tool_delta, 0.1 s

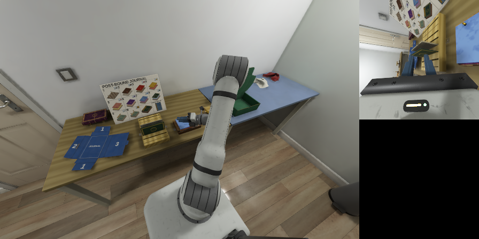R -1 590 560, -92 28 27, 35 90 27, 23. Base. Camera 758, 0 72 69, 100 0 0

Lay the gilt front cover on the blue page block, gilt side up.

R497484521492471475500
